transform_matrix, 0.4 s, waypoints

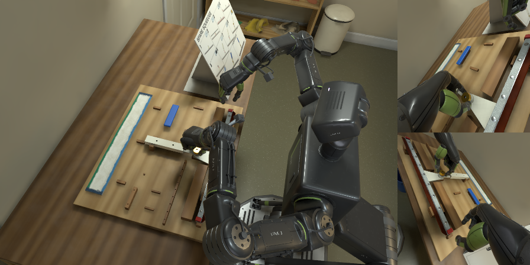R 366 -206 85, 0 1 -100, 84 55 0, 18, tips 15 24 124, 16 70 125, 6 43 74, -10 40 66, -21 39 60. L 426 33 63, 0 1 -100, -86 50 0, 10, tips 16 -29 124, 15 -63 126, 7 -44 63, -10 -42 57, -22 -41 51. Base. Camera 289 621 945, 13 -59 -79, -96 -27 4
right matrix: -0.549 0.836 -0.004 0.366 0.836 0.549 0.008 -0.206 0.009 0.001 -1.000 0.085; gripper: 0.018; thumb: 0.015 0.024 0.124; index: 0.016 0.070 0.125; middle: 0.006 0.043 0.074; ring: -0.010 0.040 0.066; little: -0.021 0.039 0.060
left matrix: -0.503 -0.864 0.003 0.426 -0.864 0.503 0.013 0.033 -0.012 0.004 -1.000 0.063; gripper: 0.010; thumb: 0.016 -0.029 0.124; index: 0.015 -0.063 0.126; middle: 0.007 -0.044 0.063; ring: -0.010 -0.042 0.057; little: -0.022 -0.041 0.051
base: 0.000 0.000 0.000

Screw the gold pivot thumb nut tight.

right matrix: -0.549 0.836 -0.004 0.367 0.836 0.549 0.008 -0.205 0.009 0.001 -1.000 0.085; gripper: 0.017; index: 0.015 0.070 0.125; middle: 0.007 0.043 0.074; little: -0.022 0.039 0.059
left matrix: -0.974 -0.226 0.001 0.426 -0.226 0.974 0.007 0.032 -0.003 0.007 -1.000 0.063; gripper: 0.000; thumb: 0.016 -0.043 0.120; index: 0.017 -0.049 0.121; ring: -0.010 -0.043 0.056; little: -0.021 -0.041 0.051
